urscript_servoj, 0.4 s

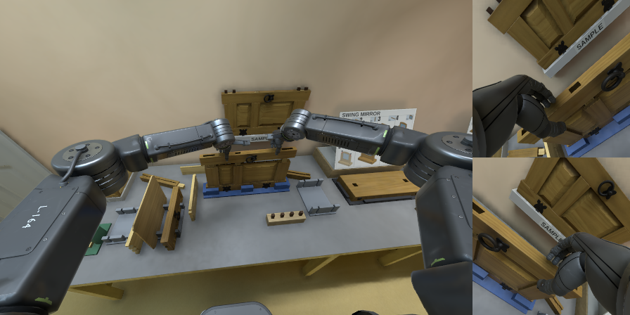R joints 94 47 -101 93 62 -58 57, 623 -215 291, 0 0 -100, 100 1 0, 35, tips 12 16 104, 18 63 105, 3 63 105, -11 63 102, -23 65 92. L joints 87 14 -94 81 51 -72 75, 621 -12 280, 2 0 -100, -100 -1 -2, 35, tips 13 -15 105, 17 -63 105, 3 -63 105, -10 -64 102, -23 -65 92. Torso joints 790. Base. Head -5 43. Camera 138 -8 715, 73 -7 -68, -9 -100 0
servoj([1.6412, 0.8181, -1.7653, 1.6259, 1.0772, -1.0046, 0.9898]) # right
rq_move(145) # right
set_thumb([0.012, 0.016, 0.104]) # right
set_index([0.018, 0.063, 0.105]) # right
set_middle([0.003, 0.063, 0.105]) # right
set_ring([-0.011, 0.063, 0.102]) # right
set_little([-0.023, 0.065, 0.092]) # right
servoj([1.5213, 0.2437, -1.6418, 1.4058, 0.8895, -1.2528, 1.3079]) # left
rq_move(145) # left
set_thumb([0.013, -0.015, 0.105]) # left
set_index([0.017, -0.063, 0.105]) # left
set_middle([0.003, -0.063, 0.105]) # left
set_ring([-0.010, -0.064, 0.102]) # left
set_little([-0.023, -0.065, 0.092]) # left
set_torso([0.790])
set_base([0.000, 0.000, 0.0000])
set_head([-0.0908, 0.7509])

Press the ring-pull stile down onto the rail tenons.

servoj([1.6378, 0.8179, -1.7658, 1.6265, 1.0742, -1.0014, 0.9917]) # right
rq_move(144) # right
set_thumb([0.012, 0.015, 0.104]) # right
set_middle([0.003, 0.064, 0.106]) # right
servoj([1.5208, 0.2444, -1.6414, 1.4046, 0.8938, -1.2557, 1.3054]) # left
rq_move(146) # left
set_thumb([0.013, -0.015, 0.104]) # left
set_ring([-0.010, -0.063, 0.102]) # left
set_base([0.000, 0.000, -0.0001])
